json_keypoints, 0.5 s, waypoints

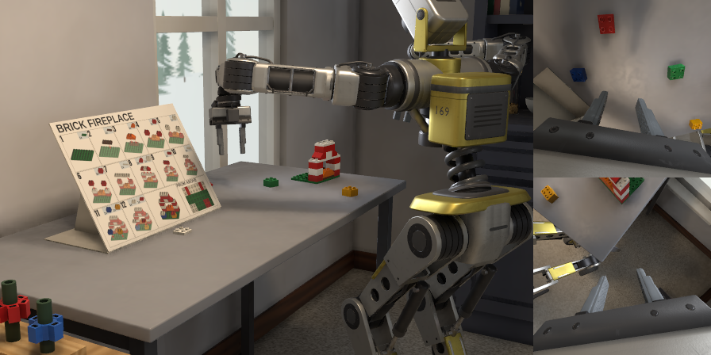R 391 -196 182, 3 23 -97, 99 -16 0, 50. L 453 371 121, -19 4 -98, -25 -97 1, 50. Base. Camera -1263 1273 479, 84 -50 -22, -51 -86 0
{"right": {"points": [386.7, -223.7, 298.9, 356.1, -190.4, 182.4, 425.5, -201.6, 182.2]}, "left": {"points": [475.3, 366.0, 238.2, 443.8, 337.5, 120.7, 461.3, 404.9, 120.3]}, "base": [0.0, 0.0, 0.000]}

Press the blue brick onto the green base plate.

{"left": {"points": [484.7, 490.5, 175.4, 455.6, 455.6, 59.0, 455.8, 525.2, 58.9]}, "base": [-0.1, 0.0, 0.000]}
